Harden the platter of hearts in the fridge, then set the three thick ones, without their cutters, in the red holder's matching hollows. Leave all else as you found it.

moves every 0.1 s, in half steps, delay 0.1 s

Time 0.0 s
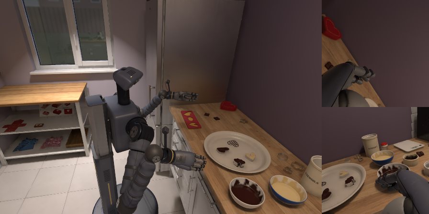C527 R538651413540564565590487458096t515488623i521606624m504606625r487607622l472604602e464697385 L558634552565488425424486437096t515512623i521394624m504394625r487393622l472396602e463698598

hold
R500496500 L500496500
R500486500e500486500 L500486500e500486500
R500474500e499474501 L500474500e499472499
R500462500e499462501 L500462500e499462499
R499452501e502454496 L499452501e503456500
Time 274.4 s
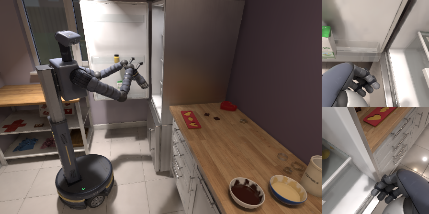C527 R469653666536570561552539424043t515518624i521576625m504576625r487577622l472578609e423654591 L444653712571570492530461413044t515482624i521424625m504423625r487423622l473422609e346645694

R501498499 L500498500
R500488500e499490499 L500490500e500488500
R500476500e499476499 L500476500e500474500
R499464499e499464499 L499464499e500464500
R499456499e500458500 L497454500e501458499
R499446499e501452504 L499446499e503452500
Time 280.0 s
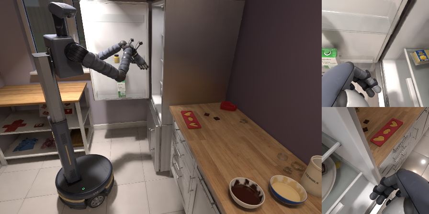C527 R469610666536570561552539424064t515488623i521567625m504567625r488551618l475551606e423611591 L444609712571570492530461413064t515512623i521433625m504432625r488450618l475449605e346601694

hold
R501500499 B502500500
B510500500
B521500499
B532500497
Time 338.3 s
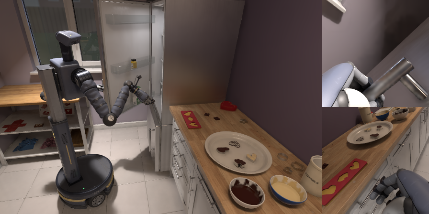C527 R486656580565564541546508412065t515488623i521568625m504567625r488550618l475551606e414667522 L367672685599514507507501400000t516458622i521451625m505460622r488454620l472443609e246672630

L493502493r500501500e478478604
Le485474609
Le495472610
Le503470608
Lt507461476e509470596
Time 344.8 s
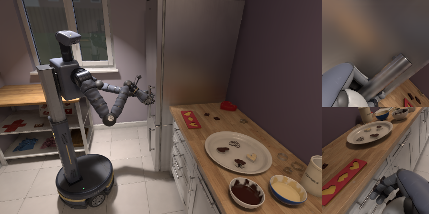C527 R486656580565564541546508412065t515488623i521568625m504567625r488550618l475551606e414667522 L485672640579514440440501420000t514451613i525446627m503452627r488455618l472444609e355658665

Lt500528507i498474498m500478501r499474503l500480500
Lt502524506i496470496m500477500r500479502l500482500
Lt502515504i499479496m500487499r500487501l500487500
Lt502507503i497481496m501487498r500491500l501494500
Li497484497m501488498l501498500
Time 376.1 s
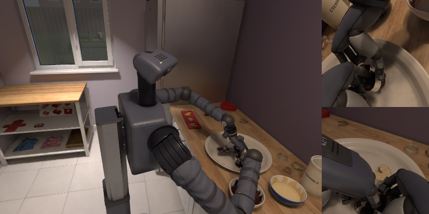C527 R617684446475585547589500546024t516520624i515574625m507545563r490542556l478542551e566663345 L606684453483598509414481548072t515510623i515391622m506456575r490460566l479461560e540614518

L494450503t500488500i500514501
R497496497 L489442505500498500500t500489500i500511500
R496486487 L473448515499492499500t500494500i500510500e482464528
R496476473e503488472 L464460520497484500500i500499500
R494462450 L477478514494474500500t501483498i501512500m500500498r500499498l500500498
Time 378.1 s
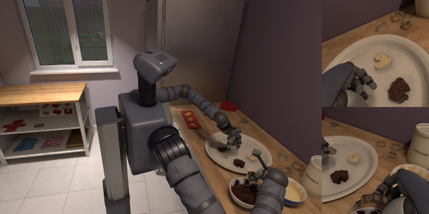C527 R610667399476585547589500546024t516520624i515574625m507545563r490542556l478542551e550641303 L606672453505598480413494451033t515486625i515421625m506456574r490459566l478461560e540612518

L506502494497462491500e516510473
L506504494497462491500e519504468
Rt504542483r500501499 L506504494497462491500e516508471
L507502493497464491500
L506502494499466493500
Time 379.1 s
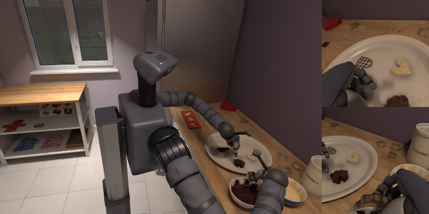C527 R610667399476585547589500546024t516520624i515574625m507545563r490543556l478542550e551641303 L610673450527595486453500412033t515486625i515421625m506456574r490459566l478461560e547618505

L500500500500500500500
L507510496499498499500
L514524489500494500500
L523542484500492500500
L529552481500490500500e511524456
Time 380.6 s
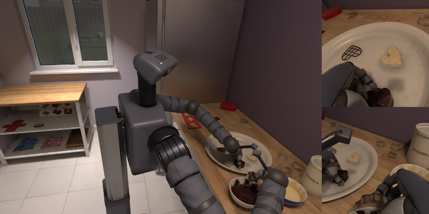C527 R610667399476585547589500546024t516520624i515574625m507545563r490543556l478542550e551641303 L617689446528595488460500408033t515486625i515421625m506456574r490459566l478461560e549627494

Lt500495500i500505500
Lt500495500i500507500
Lt500496500i500507500
Lt500496500i500506500
Lt500496500i501507500
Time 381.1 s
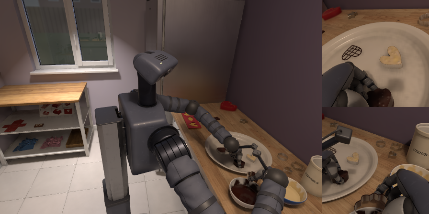C527 R610667399476585547589500546024t516520624i515574625m507545563r490543556l478542550e551641303 L617689446528595488460500408022t515479625i515429626m506456574r490459566l478461560e549627494

Lt500495500i501507500
Lt500495500i500502500
Lt500497499i500504498
Lt500493498i500509497m500500498r500500498l501500498
Lt501489497i502514496m500500497r500500497
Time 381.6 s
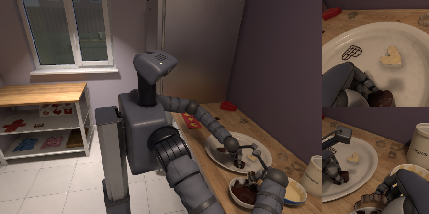C527 R610667399476585547589500546024t516520624i515574625m507545563r490543556l478542550e551641303 L617689446528595488460500408017t515476625i515433626m506456574r490459566l478461560e549627494

Lt501488497l501500497
Lt501488497i502511497m500500497r500500497
Lm500500497r500500497l501500497
Lm500500497
Lm500500497r500500497l500500498
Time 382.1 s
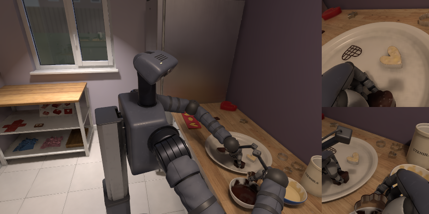C527 R610667399476585547589500546024t516520624i515574625m507545563r490543556l478542550e551641303 L617689446528595488460500408015t515476624i516435625m506456570r490460562l479461556e549627494

L500496500m500500497l500500498
L500482500
L499462501m500500497r499499497l500499498
L496438510500502500500
L491424522500506500500e496454540
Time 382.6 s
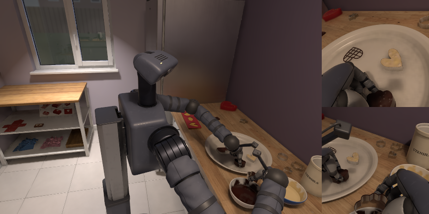C527 R610667399476585547589500546024t516520624i515574625m507545563r490543556l478542550e551641303 L617685446528595488460500408015t515476624i516435625m506456566r490460559l479460553e549625495

L480444558500514500500m500499498r500499499l500499499e480458575
L468476591500520500500e455474609
L461496610500524500500e437486622
L461500612500526500500r500499499l500499499e427484614
L461502610499526501500e414484610
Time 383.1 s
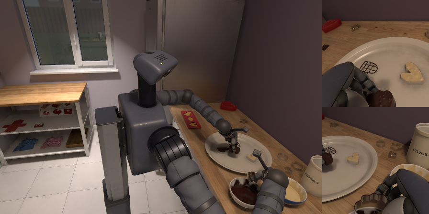C527 R610667399475585547589500546024t516520624i515574625m507545563r490543556l478542550e551641303 L611674463527595484448501415016t515476624i516435625m507455563r490458557l478459552e541617516

R500500500 L461500607499526501500e407488597
R501504513 L461500607500524500500e402484589
R504508533 L462502608500524500500e399482577
R507516557 L464502610500524500500e397484566
R513518577 L464500610500524500500
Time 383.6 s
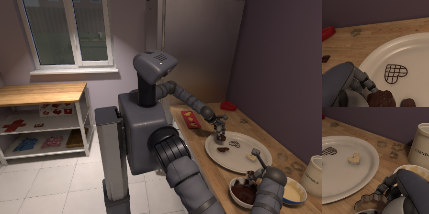C527 R611668402475585547589500546024t516520624i515574625m507545563r490543556l478542550e552644306 L600675492522595478429500429016t515476624i516435625m507455563r490458556l478458551e516612542

R514524592 L462500608500526500500
R515526599 L461502607500526500500
R513526601 L462500608500524500500e410484525
R513526601 L462500608500524500500e425480517
R514528598 L462500608500526500500
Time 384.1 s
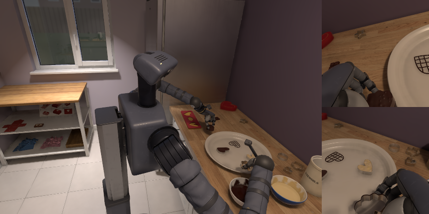C527 R615675429475585547589500546024t516520624i515574625m507545563r490543556l478542550e564658332 L589675524516595473414500449016t515476624i516435625m507455563r490458556l478458551e485608554

R512530591 L462502608500526500500
R509538564 L462500608501524499500
R505546531 L464500607501524499500
R501546507 L462502605501526501500
R500538500 L463504602501528501500
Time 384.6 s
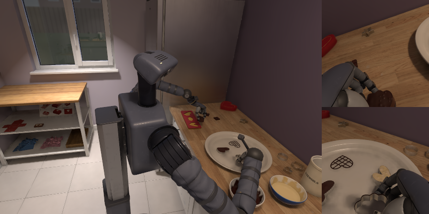C527 R617685446475585547589500546024t516520624i515574625m507545563r490543556l478542550e566663345 L579676553510595471405500469016t515476624i516435625m507455563r490458556l478458551e474608555

R500528500 L464506604500528500500
R500520500 L464508604500526500500
L465508600501524499500
L470508590501522499500e550518494
Rt503542483 L476506567500516500500e555510494
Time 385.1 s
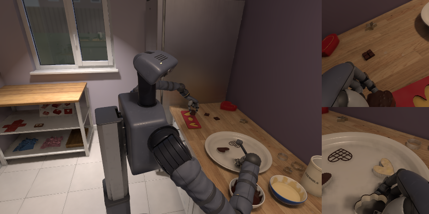C527 R617690446475585547589500546024t516520624i515574625m507545563r490543556l478542550e564665345 L570677578503595469401500490016t515476624i516435625m507455563r490458556l478458551e477613554

R500500497 L485502545500512500500e548510493
L491500522
L496500507
hold
hold
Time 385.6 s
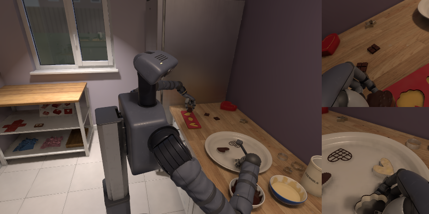C527 R617690446476585547589500546024t514520624i516574625m507545563r490543556l478542550e564665345 L566678588501595468400501499016t515476624i516435625m507455563r490458556l478458551e487615553

Rt504533489i505465488 L502504484
Rt501512498i501487498 L502508465
Rt501499500i496501500 L501514443
Rt503497500i485505500 L500516434t502488498r500499500
Rt502497500i495503500 L501522441499500499500
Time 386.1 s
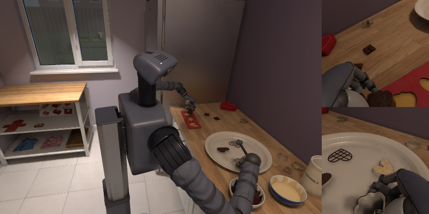C527 R617690446476585547589500546025t512520624i522575626m507545563r490543556l478542550e564665345 L566680582501595469400500499016t515476624i515435625m507455563r490458556l478458551e481615554

Rt501497500i498504500 L501524460
Rt501487500i497512499m500499505r500498504l500499503 L502524482
Rt501481500i498519499m500499506r500499503 L500520494
Rm500500506r500498507l501498506 L501514499
R500498500t501491500i500507500m499500506r500499504l501499503 L500510500
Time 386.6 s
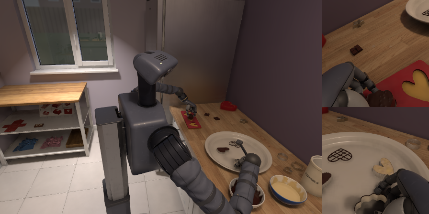C527 R617690446476585547589500546050t514503624i515592625m507544567r490541559l478541553e564665345 L566687573501595468400501499016t516476624i515435625m507455563r490457556l478458551e477616554

R500486500m499500505l500500502 L500508500
R501472499m500499504r500500502l500500502 L500508500
R504460499
R510458499m500500501r500500502
R534456504500496500500r500500502l500500502
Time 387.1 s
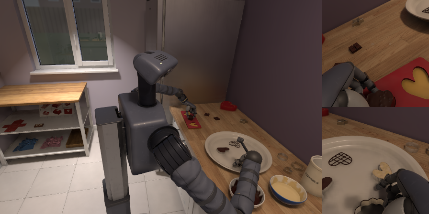C527 R618684446476585547589500546057t515498624i515595626m506543574r490540564l478540557e567663345 L566688573501595468400501499016t516476624i515435625m507455563r490457556l478458551e477617554

R562460510500494500500r500500502
R586470515500492500500 L500500500
R596484516500490500500
R592492515500490500500
R582496513500492500500
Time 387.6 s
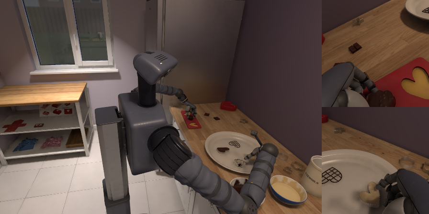C527 R635677448473585545586500551057t515498624i515595626m506544574r490540566l478540559e576655354 L566688573501595468400501499016t516476624i515435625m507455563r490457556l478458551e477617554

R561498508500494500500
R539498506
R520500503500500497500
R506500500500500497500
hold
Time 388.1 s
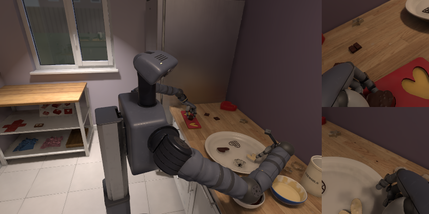C527 R649676451470585544583500556057t515498624i515595626m506544574r490540566l478540559e582647366 L566688573501595468400501499016t516476624i515435625m507455563r490457556l478458551e477617554

hold
R500500500
hold
Lt500494499i500506499
Lt501500500i500501500
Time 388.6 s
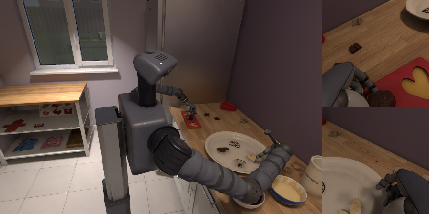C527 R649676451471585544583500556057t515498624i515595626m506544574r490540566l478540559e582647366 L566688573501595468400501499016t516476624i515435625m507455563r490457556l478458551e477617554

Lt500502500i500499500
Lt500503500i501498500
Lt500503500i501496500
Lt500507500i500491500m500501503r500501502l500501501
Lt499507500i499491500m500501507r500500504l501503503
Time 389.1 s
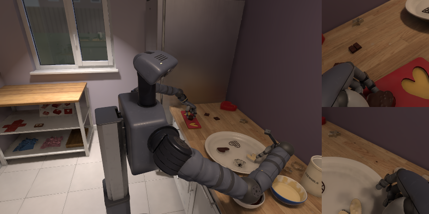C527 R649676451471585544583500556057t515498624i515595626m506544574r490540566l478540559e582647366 L566688573501595468400501499020t516479625i516432626m507455563r490457556l478458551e477617554

Lt499503500m500502507r500501505l500501504
Lm500501507r500503505l500501503
Lm500500505r500503504l501501505
Lr500502503
Lr500500502l501500504
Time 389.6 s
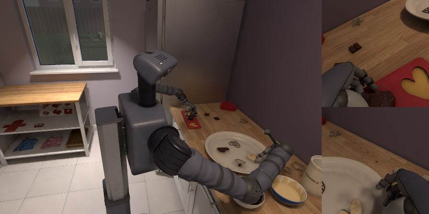C527 R649676451471585544583500556057t515498624i515595626m506544574r490540566l478540559e582647366 L566688573501595468400501499028t515484625i515424626m507457572r490460563l478460556e477617554

Lr500500502l500500502
hold
Lr500500501
L500494500
L500484500
L498470504m500500501
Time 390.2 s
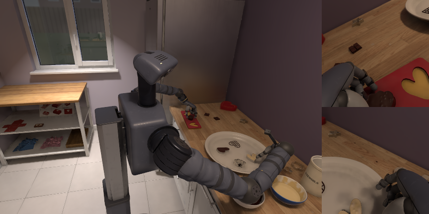C527 R649676451471585544583500556057t515498624i515595626m506544574r490540566l478540559e582647366 L566688573501595468400501499029t515483625i515424626m507456574r490460565l479461559e477617554

L500458511
L498452521
L498450530
L498458530e508484500
L500470523
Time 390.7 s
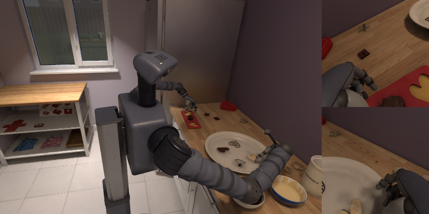C527 R649676451471585544583500556057t515498624i515595626m506544574r490540566l478540559e582647366 L566676578501595468400501499028t515483625i515424626m507456575r490460565l479461559e476614554

L501482513
L500492506
hold
hold
hold
R500500500t500504500i500497500l501499500 L512496486506500497500t500507500i500492500
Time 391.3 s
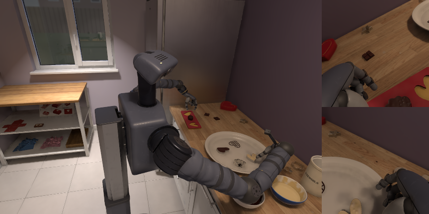C527 R649676451471585544583500556057t515498624i515595626m506544574r490540566l478540559e582647366 L566673581501595468400501499029t515483625i515424626m507456575r490460565l479461559e478612554

R499502501t500510501i500491501m500500498r500500498l501500499 L525492474510502493500t500516500i500484500
R496504504t500504501i500497501m500499500r499500500l501500500 L539486457516506490500t500523500i500477500
R496508507t500498500i500502500m500500501r500500501 L552482442521508488500t500523498i500478498
R496508507i500505499r500500501 L564480428524510485500
R496508507 L565480421524510485500e508486500
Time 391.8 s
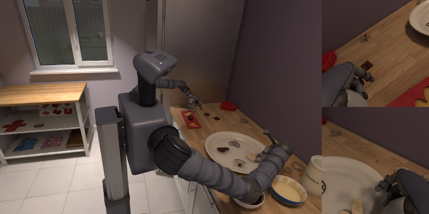C527 R648677452471585544583500556049t515503625i515591626m506543574r490540566l479539559e581648366 L574671572506598479400507503063t515506625i515399625m507456575r490460565l479461559e476611554

R493510510 L564480414521510488500e523480500
R491512511 L558482411517510489500
R490512513 L553486408513510493500
R491512514 L547490405510508496500
R490516515 L543492403507508499500
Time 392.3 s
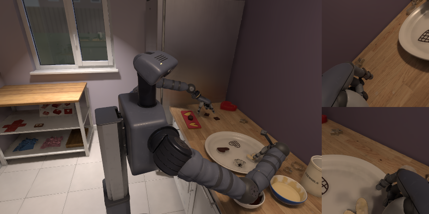C527 R646680454471585544583500556054t515500625i515594625m506544574r490540566l479539559e581650367 L591666550516599496402516514071t515512623i515396624m507456575r490460565l479461559e482607554

R488516517 L540492400506508500500
R488516514 L537492400507508502500e554480487
R490514513 L536492399506508503500e561478483
R493514510 L533494399504508504500
R494514508 L529496397504508507500
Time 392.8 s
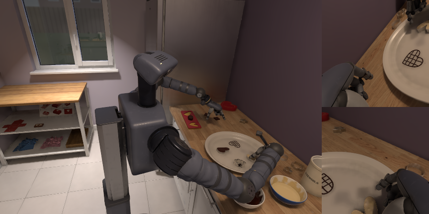C527 R643684459471585544583500556054t515500625i515594625m506544574r490540566l479539559e579652370 L602664521515599501404514524071t515512623i515396624m507456575r490460565l479461559e499602550

R494516506 L523496397503508511500
R496514504 L518498394503510514500e571482465
R499512501 L511500393504510518500
R500510500 L505502393505510523500
R500510500 L501504394505510528500
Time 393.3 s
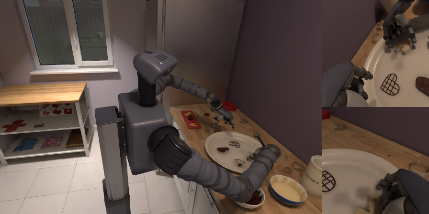C527 R642688460471585544583500556054t515500625i515594625m506544574r490540566l479539559e578653371 L607663496504600504405502531071t515512623i515396624m507456575r490460565l479461559e515599542

R500508500 L501508397505510528500e575484436
R500508500 L513516410504508524500
R500508500 L525522431502504517500
R499506501 L531524457500502508500
R499506501 L527522479
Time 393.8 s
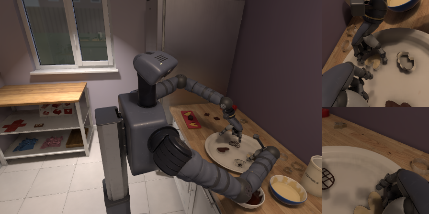C527 R643690460471585544583500556054t515500625i515594625m506544574r490540566l479539559e578654371 L609667471482598508410480538071t515512623i515396624m507456575r490460565l479461559e534598526

L516512496
hold
L500498500
hold
Rt500503500i500496500
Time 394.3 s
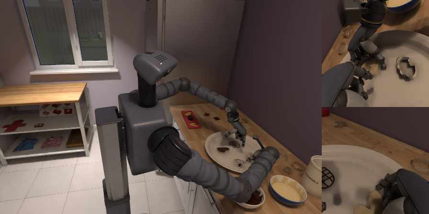C527 R642691460471585544583500556054t515500625i515594625m506544574r490540566l479539559e577654371 L612670469481598508410479538071t515512623i515396624m507456575r490460566l479461559e537600522

Rt500504500i500495500
Rt500504500i500495500
Rt500504500i500495500 L499500501
Rt500504500i500495500
Rt500504500i500495500
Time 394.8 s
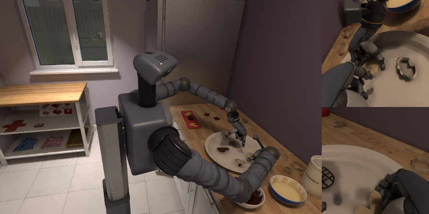C527 R642691460471585544583500556047t515504625i515588625m506544574r490540566l479539559e577654371 L612670469481598508410480538071t515512623i515396624m507456575r490460566l479461559e537600522

Rt500504500i500495500
Rt500504500i500495500
Rt500505500i500494500
Rt501519499i502480498m500500497r500500498l500500498
Rt502533495i503468494r500500497
Rt503537493i504465492m500500497r500500497l500500497
Rt503538492i504464491m500500497r500500497
Rm500500497r500500497l501501498
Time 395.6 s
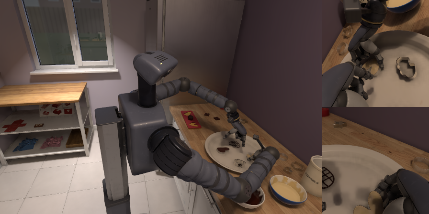C527 R642691460471585544583500556039t515509625i515582625m506544572r490540563l479539557e577654371 L612670469481598508410479538071t515512623i515396624m507456575r490460566l479461559e537600522

Rm500500497r500500497l501501498
Rm500500497r500500497l501501498
hold
Rm500500497r500501497l500500498
L507504496
Rt504537492i501463490m500500497l500500498 L517512492
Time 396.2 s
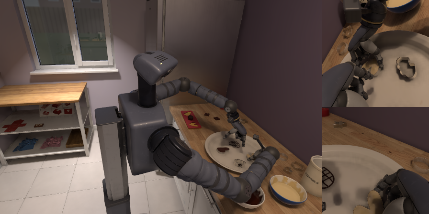C527 R642691460471585544583500556039t515510625i518582626m506544566r490540559l479541553e577654371 L612670469481598508410479538071t515512623i515396624m507456575r490460566l479461559e537600522

L533524485
R500500500t505537492m500501498r499501499l500501499 L544534480
L546542478
L539542482
Rt500537492i506464491r500501499 L526536489
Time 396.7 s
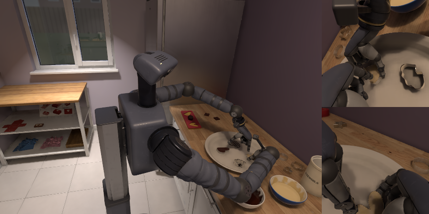C527 R642691460471585544583500556039t518509625i513582625m506545563r490542557l479541551e577654371 L621677465481598508410479538071t515512623i515396624m507456575r490460566l479461559e543607513

L514530495e510514479
L506524497
L501516501
R499496501 L500512500
R499492501 L501508499
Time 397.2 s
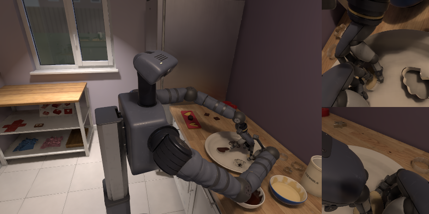C527 R642691460471585544583500556039t516509625i515582625m506545563r490542556l478542551e577654371 L625684463481598508410479538071t515512623i515396624m507456575r490460566l479461559e546611508

R500490500 L503508497
R500488500 L501508499
R500486500 L500508500
R501484501 L499508501501500501500i500497499
R501482501
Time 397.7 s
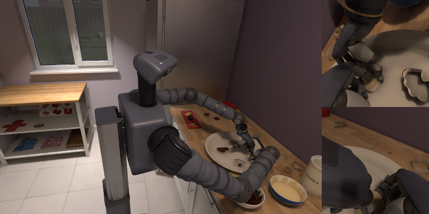C527 R642690460471585544583500556039t511510624i515582625m506545563r490542556l478542551e578653371 L626685463482598507410481538071t515512623i515396624m507456575r490460566l479461559e546612508

R500486500
R499494499 Li501498499
R500494500
hold
hold
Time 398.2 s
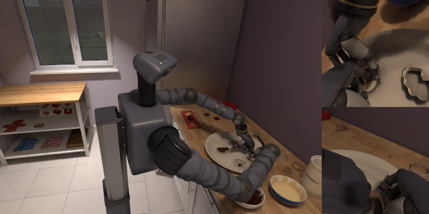C527 R642686460471585544583500556039t514509625i515582625m506545563r490542556l478542551e578653371 L626686463482598508410481538072t515513623i515395624m507456575r490460566l479461559e546612508

hold
Li501497499
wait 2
R500502500 Li501497499
hold
Rt505537492r500501500
hold
L500500500t500490501i500505501
